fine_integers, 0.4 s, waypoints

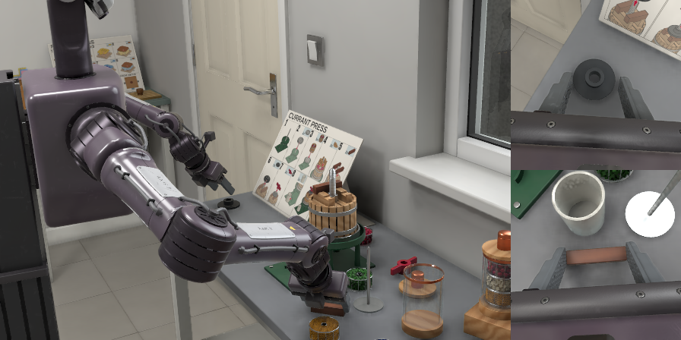R 486 -219 24, 40 46 -79, 75 -66 0, 71. L 466 455 63, 56 32 -76, 50 -87 0, 56. Base. Camera -62 -1411 769, 30 90 -32, 94 -34 -5
48634,-21947,2387,-24974,-11306,-8566,7100,46555,45501,6308,-27035,-7206,-9916,5561,0,0,0

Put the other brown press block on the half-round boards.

48662,-21953,3648,-24913,-11342,-8594,6000,46554,45495,6312,-27036,-7206,-9915,5561,1,-9,-1
